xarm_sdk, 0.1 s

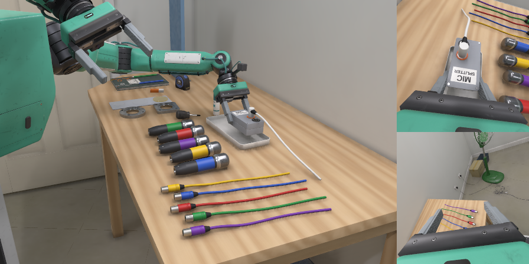R 405 125 365, 81 -2 -58, -25 -92 -31, 100. L 391 677 62, 55 -38 -74, -55 -83 2, 64. Camera 893 -409 535, -48 78 -40, 85 52 0
right.set_servo_cartesian([404.5, 124.6, 365.5, -152.0, -48.8, -37.0])
right.set_gripper_position(772)
left.set_servo_cartesian([390.9, 677.4, 61.6, 178.6, -42.1, -32.8])
left.set_gripper_position(493)

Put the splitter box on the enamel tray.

right.set_servo_cartesian([404.5, 124.8, 365.5, -151.9, -48.8, -37.0])
left.set_servo_cartesian([390.1, 677.3, 62.8, 178.8, -42.8, -32.9])
left.set_gripper_position(416)
